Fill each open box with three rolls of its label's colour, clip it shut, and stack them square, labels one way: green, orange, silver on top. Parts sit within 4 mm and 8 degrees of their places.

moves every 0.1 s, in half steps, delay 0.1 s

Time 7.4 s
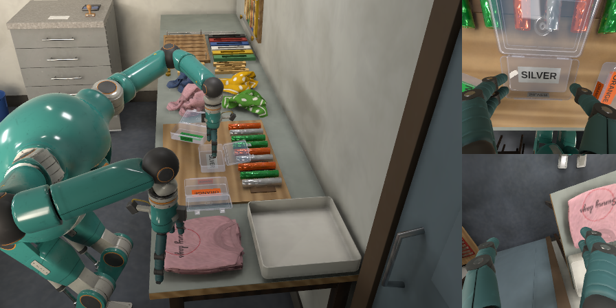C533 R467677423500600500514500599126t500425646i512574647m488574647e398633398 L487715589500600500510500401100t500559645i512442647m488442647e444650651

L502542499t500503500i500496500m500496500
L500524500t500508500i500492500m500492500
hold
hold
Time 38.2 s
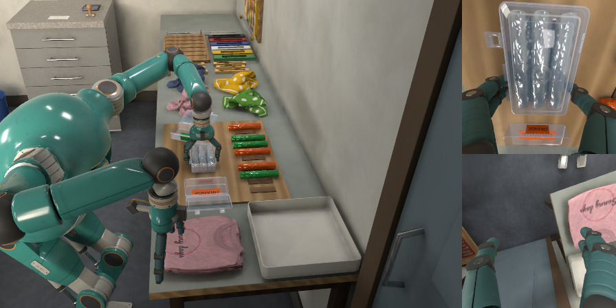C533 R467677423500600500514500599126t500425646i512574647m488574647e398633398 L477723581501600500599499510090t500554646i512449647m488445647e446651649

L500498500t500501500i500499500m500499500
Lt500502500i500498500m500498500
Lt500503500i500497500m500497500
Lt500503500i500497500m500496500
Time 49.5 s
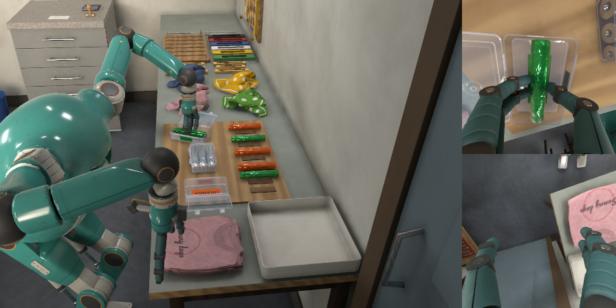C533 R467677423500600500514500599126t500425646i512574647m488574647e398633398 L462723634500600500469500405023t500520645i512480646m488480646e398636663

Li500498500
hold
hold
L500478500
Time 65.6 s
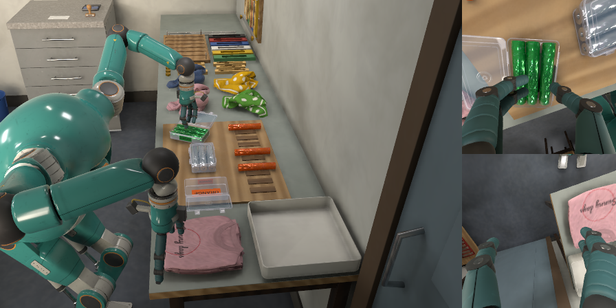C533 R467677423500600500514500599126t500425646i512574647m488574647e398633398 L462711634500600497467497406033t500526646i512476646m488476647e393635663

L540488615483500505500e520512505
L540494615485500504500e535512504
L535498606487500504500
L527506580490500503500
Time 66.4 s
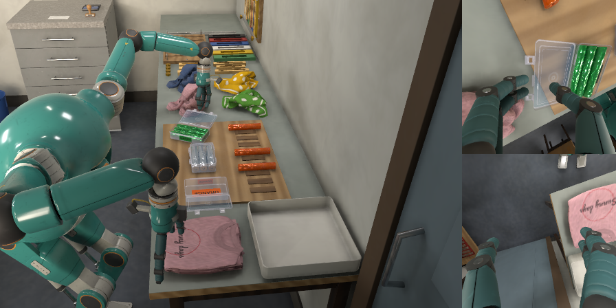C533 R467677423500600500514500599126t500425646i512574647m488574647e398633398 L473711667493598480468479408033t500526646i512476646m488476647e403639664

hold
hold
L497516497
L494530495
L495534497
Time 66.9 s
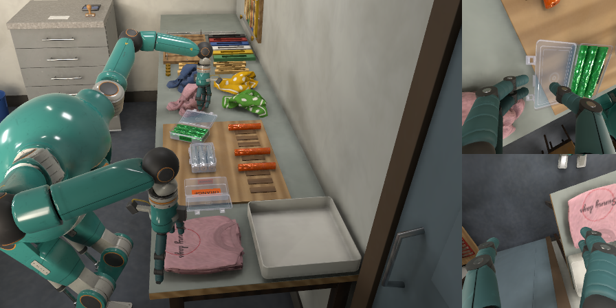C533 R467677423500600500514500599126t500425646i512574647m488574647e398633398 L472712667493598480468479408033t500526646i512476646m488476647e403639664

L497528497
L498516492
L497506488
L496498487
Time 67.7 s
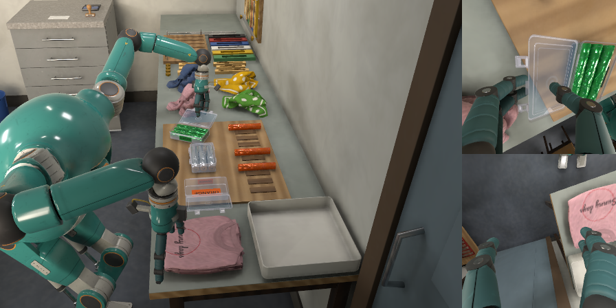C533 R467677423500600500514500599126t500425646i512574647m488574647e398633398 L470717663493598480468479408033t500526646i512475646m488475647e402639664

L491452476502500499500
L487450462504500499500e471496500
L481450449506500498500e469500501
L478458438508500498500e470492496
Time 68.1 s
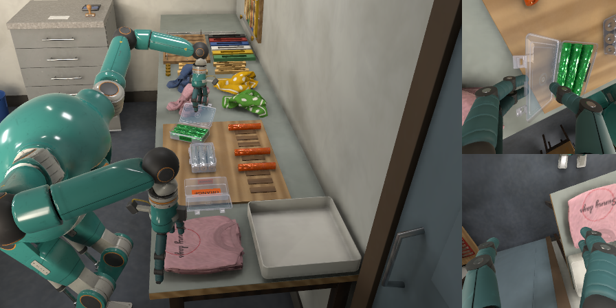C533 R467677423500600500514500599126t500425646i512574647m488574647e398633398 L469707657494598482468481407033t500526646i512475646m488475647e397637664

L475470430510500499500e474490495
L474488426512500499500e480494497
L474504426512500497500
L476520432510500497500
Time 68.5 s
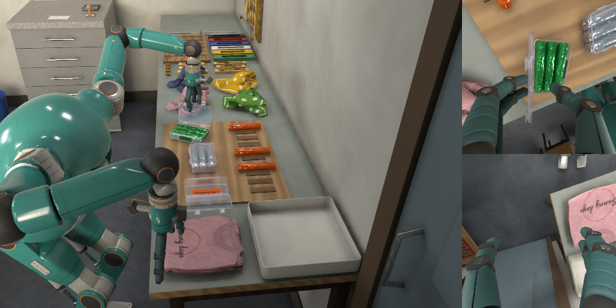C533 R467677423500600500514500599126t500425646i512574647m488574647e398633398 L464701643497599490467490406033t500526646i512475646m488475647e391636663

L478530440510500497500
L482536447508500498500
L485538454506500498500t500504500i500496501m500496500
L489534470504500499500t500513500i500488501m500488500
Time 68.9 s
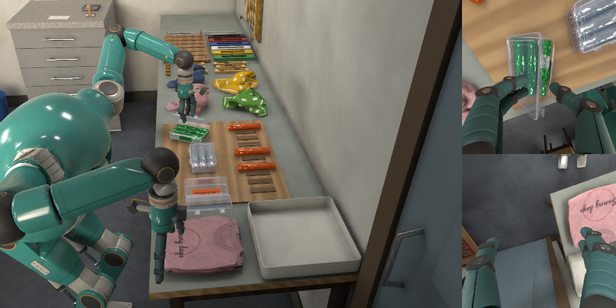C533 R467677423500600500514500599126t500425646i512574647m488574647e398633398 L459706630500600498467498406033t500526646i512475646m488475647e391635663

L494524487t500520500i500480500m500480500
L492514509t500526500i500474500m500474500
L489508528t500525500i500474500m500474500
L485506542e463498496
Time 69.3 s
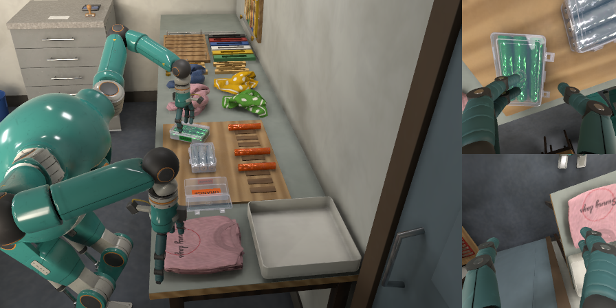C533 R467677423500600500514500599126t500425646i512574647m488574647e398633398 L457712627500600500467500406069t500544646i512458647m488458647e392634663

L480506547500498500500t500509499i500490499e461498495
L483504540e465498496
L486504531
L492502517
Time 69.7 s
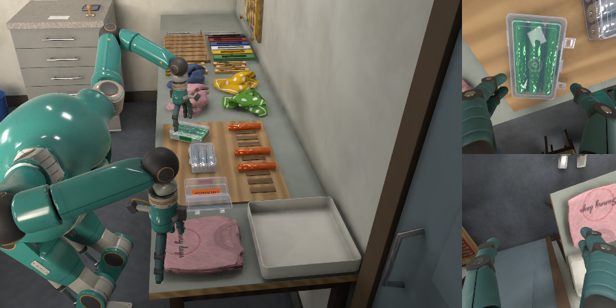C533 R467677423500600500514500599126t500425646i512574647m488574647e398633398 L453713636500600500468500405103t500560646i512440647m488441647e385633662

hold
L500500500
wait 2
L499514498
L498526499
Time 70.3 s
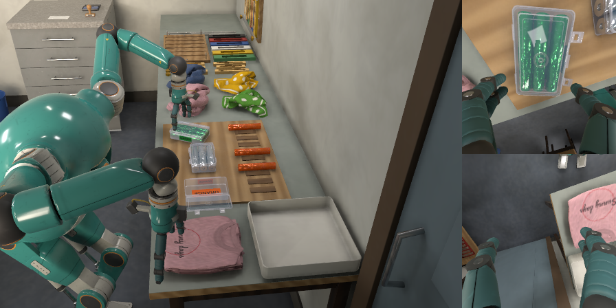C533 R467677423500600500514500599126t500425646i512574647m488574647e398633398 L452713638500600500468500405104t500561645i512440647m488440647e383633661

L498530499500502500500
L499530498
L500528500
L500524500t500497500i500504500m500503499
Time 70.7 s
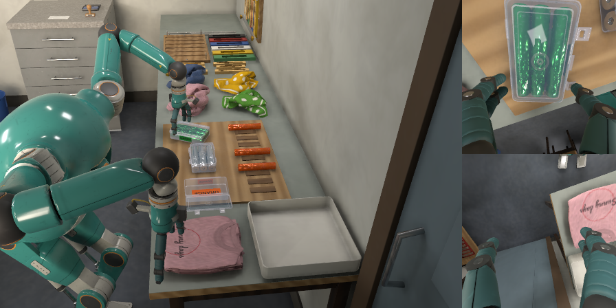C533 R467677423500600500514500599126t500425646i512574647m488574647e398633398 L452719638500600500467500406104t500561645i512440647m488440647e385633661

L500516500i500505500m500504499
Li500505500m500504500
L501502502t500499500i500505500m500506500
Li500505500m500506500
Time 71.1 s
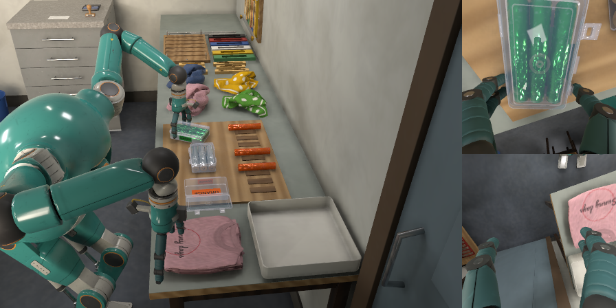C533 R467677423500600500514500599126t500425646i512574647m488574647e398633398 L452723638500600499467499406099t500560645i512444646m488444646e387633662

Li500505500
Li500505500m500500501
Lt500492502m500505501
Lt500480502i500513501m500514501
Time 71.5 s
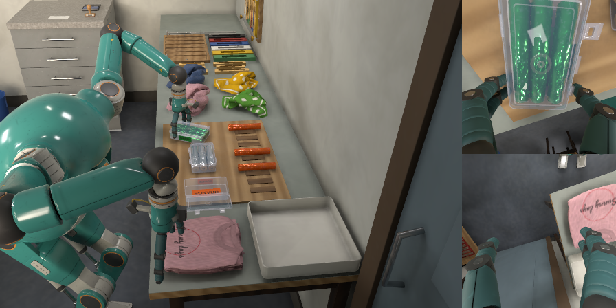C533 R467677423500600500514500599126t500425646i512574647m488574647e398633398 L452723638500600500467500406097t500561645i512448646m488447647e387633662

Lt500468500i500521500m500523499
Lt500467498i500525499m500526498
Lt500467498i500526499m500527498
hold
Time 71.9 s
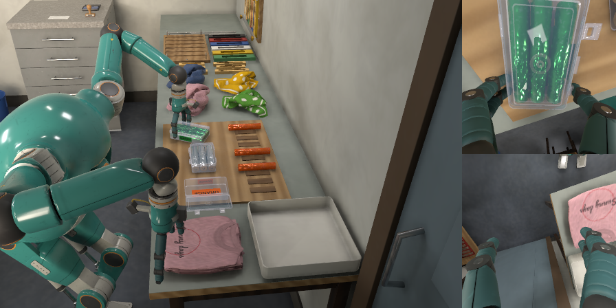C533 R467677423500600500514500599126t500425646i512574647m488574647e398633398 L452723638500600500467500406092t500557646i512448647m488448647e387633662

Lt500475499i500520499m500520499
Lt500492500i500507500m500507500
L500500500t500501500i500499500m500499500
L500498500t500502500i500498500m500498500
Lt500503500i500497500m500497500
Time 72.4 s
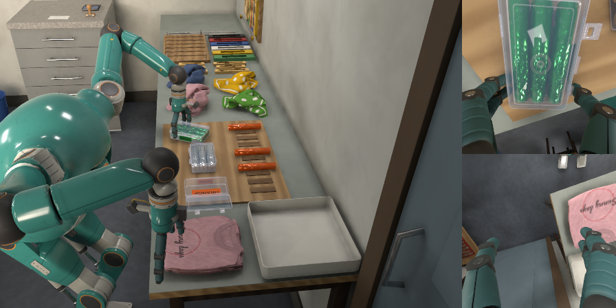C533 R467677423500600500514500599126t500425646i512574647m488574647e398633398 L452723638500600500467500406096t500560645i512447646m488447647e387633662

Lt500503500i500496500m500496500
L500496500t500503500i500494500m500494500
L500482500t500501500
L504466499t500499500
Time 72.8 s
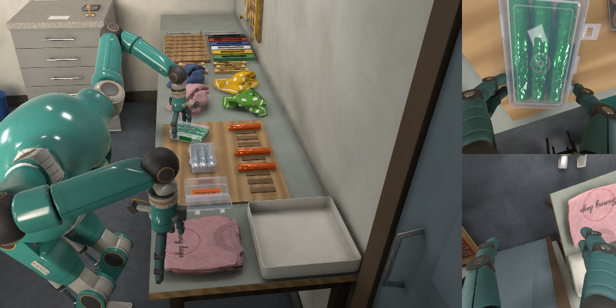C533 R467677423500600500514500599126t500425646i512574647m488574647e398633398 L452722638500600500467500406104t500563645i512442647m488442647e387633662

L522458491
L546462485
L565480479
L570496477e576524511
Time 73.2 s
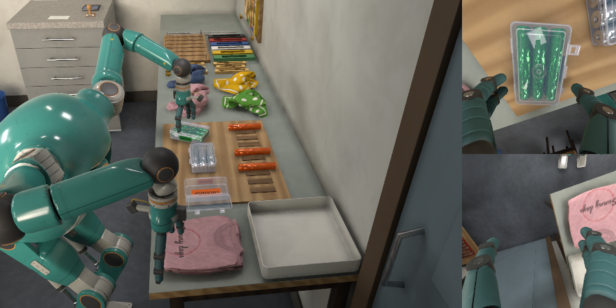C533 R467677423500600500514500599126t500425646i512574647m488574647e398633398 L459714636500600500467500406105t500562645i512440647m488440647e389633662

L559508481
L542516488
L524524495
L508530498
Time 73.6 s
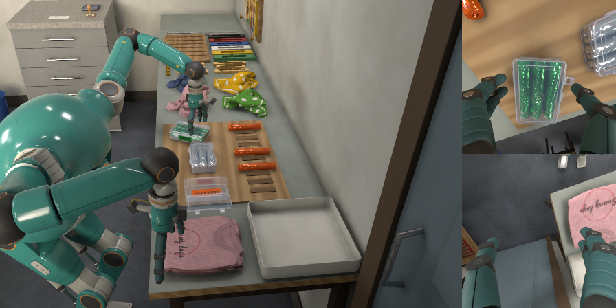C533 R467677423500600500514500599126t500425646i512574647m488574647e398633398 L470716632500600500467500406105t500562645i512440647m488440647e403638663

L500532500
L500528500t500494501i500504500m500503500
L500518500t500498501i500505500m500504500
Li500505500m500504500
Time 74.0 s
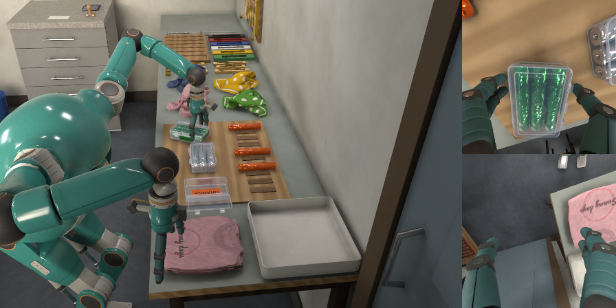C533 R467677423500600500514500599126t500425646i512574647m488574647e398633398 L470722631500600499467499406103t500561645i512442647m488441647e406638663

L501504502t500499500i500505500m500504500
Lt500499500i500505500m500504500
Li500505500m500504500
Li500505500m500504500
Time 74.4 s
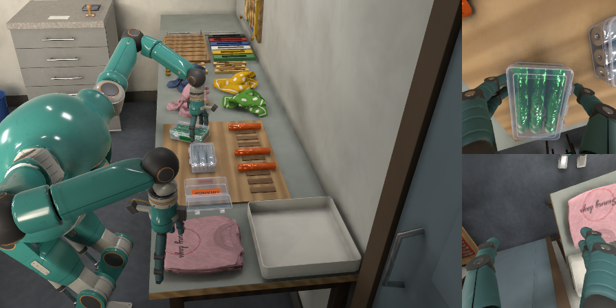C533 R467677423500600500514500599126t500425646i512574647m488574647e398633398 L470723631500600499467499406099t500563645i512447646m488446647e406638663

Li500501500m500505500
hold
Lt500490501i500505500
Lt500478501i500514500m500512500
Lt500467499i500523499m500521499
Lt500465499i500526499m500524499
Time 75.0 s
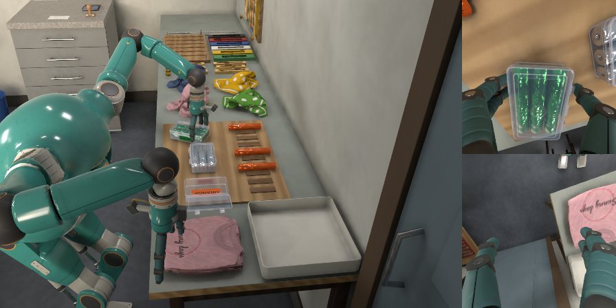C533 R467677423500600500514500599126t500425646i512574647m488574647e398633398 L470723631500600499467499406095t500561645i512449646m488448647e406638663

Lt500475501i500520500m500518500
L501498502t500492501i500507500m500506500
Lt500501500i500499500m500499500
L500498500t500503500i500497500m500497500
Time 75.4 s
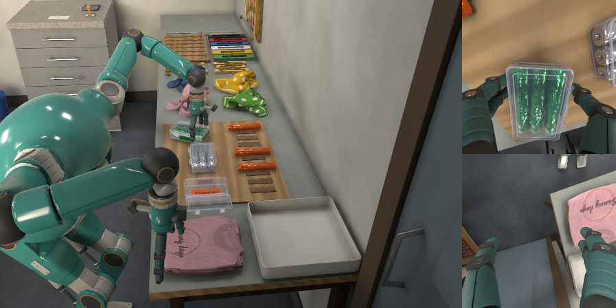C533 R467677423500600500514500599126t500425646i512574647m488574647e398633398 L470723632500600500467500406093t500559645i512449646m488449647e406638663

Lt500504500i500497500m500496500
Lt500504500i500496500m500496500
L500496500t500502500i500493500m500494500
L498478501t500499500i500494500
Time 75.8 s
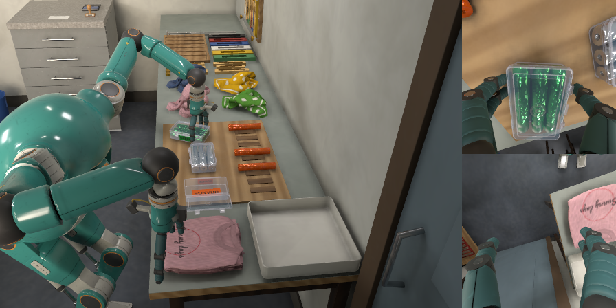C533 R467677423500600500514500599126t500425646i512574647m488574647e398633398 L470723632500600500467500406101t500563645i512445646m488445647e406638663

L502456501t500497500
L526442509500494500500i500499500
L554442522500486500500t500492500i500505500m500504500
L587466535500476500500t500486500i500512500m500512500
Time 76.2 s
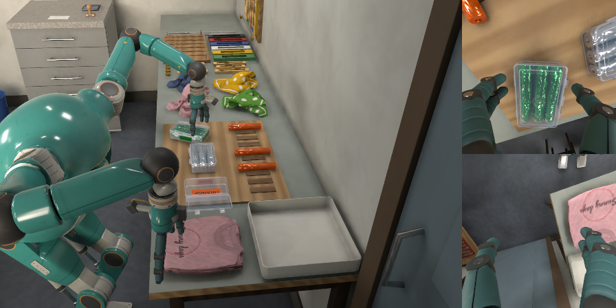C533 R467677423500600500514500599126t500425646i512574647m488574647e398633398 L472714632500600500469500405105t500562645i512440646m488441647e405638663

L612492547501470502500t500488500i500512500
L621504552501468502500t500492500i500512500m500512500
L623506550500468500500t500496500i500512500m500512500
L620506548501468498500t500497500i500512500m500512500e598534465
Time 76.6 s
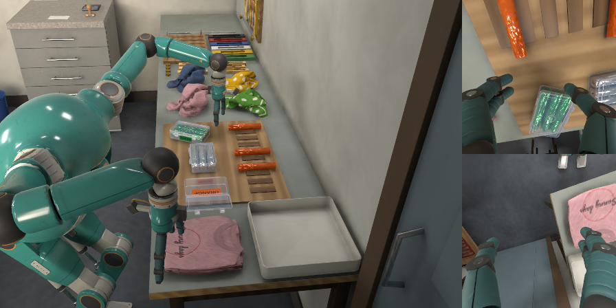C533 R467677423500600500514500599126t500425646i512574647m488574647e398633398 L494711641499600499489499401080t500549645i512452646m488452647e422644661

L612508547501470498500t500495500i500512500m500512500
L581514535501480498500t500492500i500512500m500512500
L547526520502488499500t500491500i500512500m500512500
L522518510t500488500i500506500m500505500
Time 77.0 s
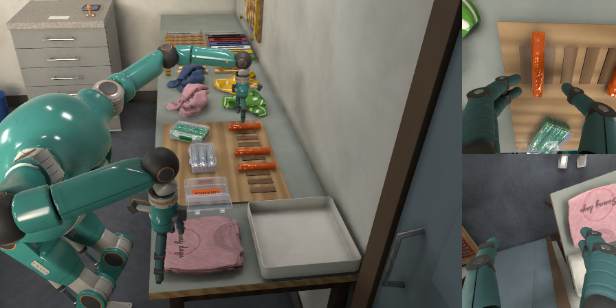C533 R467677423500600500514500599126t500425646i512574647m488574647e398633398 L516713650499600499509499400062t500544645i512465647m488466647e441651653

Lt500488500i500505500m500505500
L500500500501500498500t500488500i500504500m500504500
Lt500498499i500504499m500505499
Lt500490497i500511497m500512497
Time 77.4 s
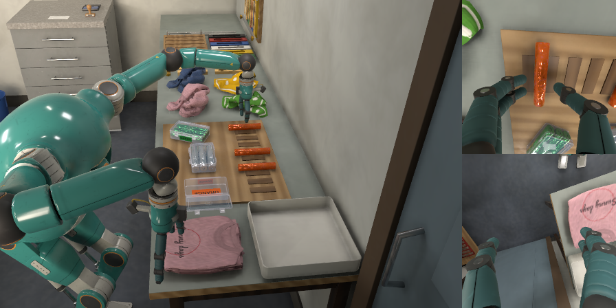C533 R467677423500600500514500599126t500425646i512574647m488574647e398633398 L519715651500600500512500401041t500531645i512473647m488473647e444652652

Lt500498500i500501500m500501500
Lt500489498i500506499m500506499
Lt500501502i500496502m500495502
L500502500m500496501
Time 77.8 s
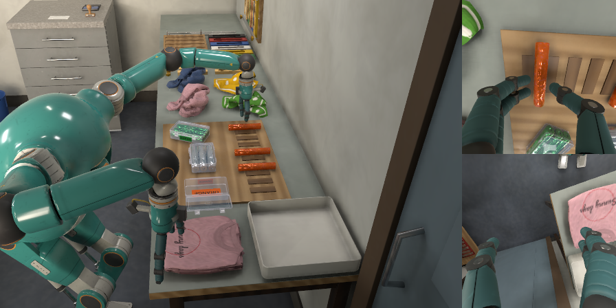C533 R467677423500600500514500599126t500425646i512574647m488574647e398633398 L519715651500600500512500401029t500524644i512479646m488479646e443652652

L499514498
L499526496
L499534496
L499536496i500499500
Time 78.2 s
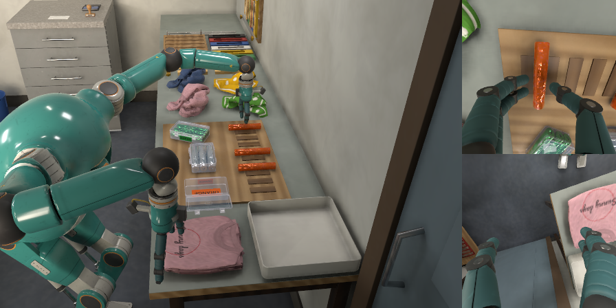C533 R467677423500600500514500599126t500425646i512574647m488574647e398633398 L519718651500600500512500401033t500526646i512476647m488476647e443653652

L499534498
L500528500t500495500i500505500m500504500
L500516500m500505500
L500508500t500495500i500506500m500505500
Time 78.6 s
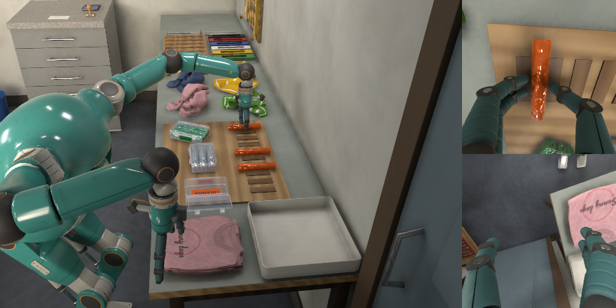C533 R467677423500600500514500599126t500425646i512574647m488574647e398633398 L519725650500600500512500401032t500525646i512476647m488476647e444655652

Lt500495500i500506500m500505500
Lt500500499i500501500m500505500
Lt500497499i500502499m500502499
Lt500494498i500505498m500503499
